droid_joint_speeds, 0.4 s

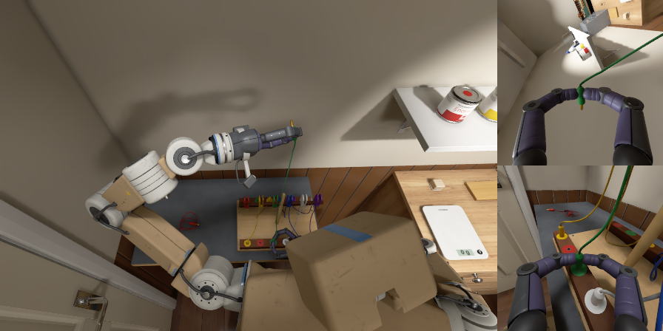R joints 51 17 -109 113 18 -27 133, 253 142 64, 25 93 -28, 97 -25 1, 5, tips 0 -12 129, 0 10 129. L joints 129 62 -52 121 -49 23 108, 291 133 617, 45 -89 -9, 41 29 -86, 4, tips 0 12 128, 0 -9 129. Torso joints 506. Base. Camera -75 182 1012, 57 9 -82, 15 -99 0

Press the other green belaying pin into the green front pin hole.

[-0.05, -0.01, -0.03, -0.11, 0.04, 0.09, -0.03, 1.00, 0.000, 0.000, 0.000, 0.000, 0.000, 0.000, -0.01, 0.01, 0.00, 0.00, 0.01, 0.00, 0.00, 1.00, 0.000, 0.000, 0.000, 0.000, 0.000, 0.000, 0.001, 0.000, 0.000, 0.000]
